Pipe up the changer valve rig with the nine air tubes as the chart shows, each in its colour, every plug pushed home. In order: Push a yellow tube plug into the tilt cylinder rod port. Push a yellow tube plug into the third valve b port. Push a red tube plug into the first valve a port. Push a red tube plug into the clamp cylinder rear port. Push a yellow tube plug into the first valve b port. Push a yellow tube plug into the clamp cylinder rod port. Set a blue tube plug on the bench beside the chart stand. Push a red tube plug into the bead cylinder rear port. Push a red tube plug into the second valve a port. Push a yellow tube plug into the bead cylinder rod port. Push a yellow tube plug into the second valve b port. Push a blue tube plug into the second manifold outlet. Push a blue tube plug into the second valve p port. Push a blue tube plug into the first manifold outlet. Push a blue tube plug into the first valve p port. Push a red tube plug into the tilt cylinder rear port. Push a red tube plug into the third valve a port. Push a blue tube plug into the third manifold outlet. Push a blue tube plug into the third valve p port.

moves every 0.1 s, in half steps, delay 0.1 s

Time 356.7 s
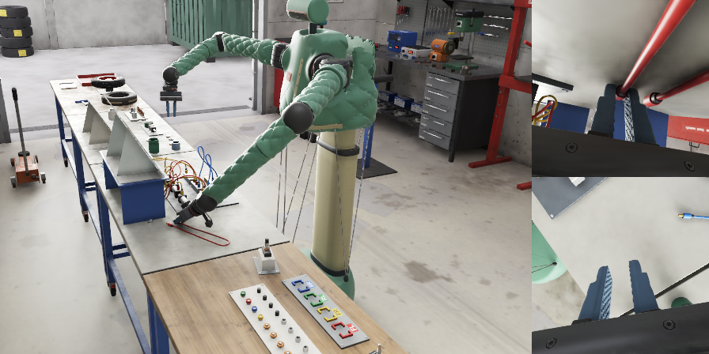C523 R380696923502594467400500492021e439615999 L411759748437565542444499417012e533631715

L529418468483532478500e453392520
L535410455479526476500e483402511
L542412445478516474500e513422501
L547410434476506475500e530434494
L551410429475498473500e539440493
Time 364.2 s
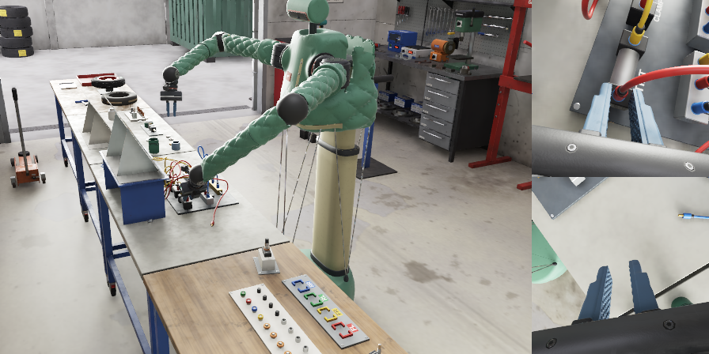C523 R380696923502594467400500492021e439615999 L419748780467576556585499552021e530625716

L504492495
L509480489
L515466480
L520448469500500500500
L521442464498500501500
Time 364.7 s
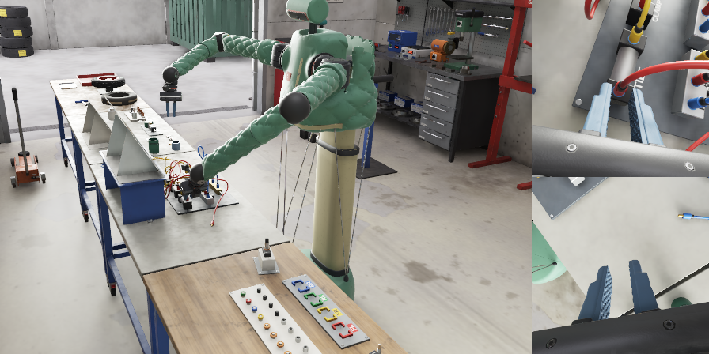C523 R380696923503594467400500492021e439615999 L420745778467576556585499552021e533623715

L519450461494500509500
L514470459488498518505
L510488457487496523500
L508500458485498527500
L505514461480496535500
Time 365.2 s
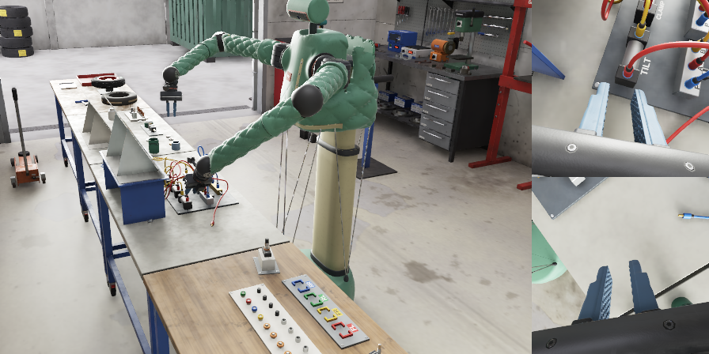C523 R380696923502594467400500492021e439615999 L424735768458576550584512553026e543616711

L497518463475496546500
L497512466472494548500
L497500466466490547500
Re487498487 L497488466463488542500e457460512
L498484465458484538500e450460515
